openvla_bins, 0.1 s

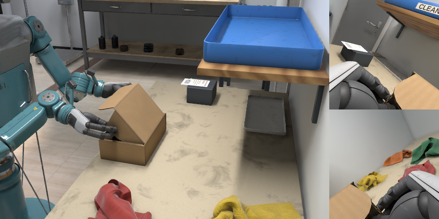R -159 60 1056, 93 23 28, 16 43 -89, 2, tips 16 38 124, 22 56 126, 5 55 125. L -98 -30 1242, 71 57 -42, -66 33 -67, 0, tips 16 -42 124, 21 -57 126, 4 -56 125. Base. Camera 621, -1 -90 -43

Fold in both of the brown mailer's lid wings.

128 128 128 128 128 128 14 128 128 128 128 128 128 128 129 128 128 128 128 128 128 128 0 128 128 128 128 128 128 128 128 128 128 128 128
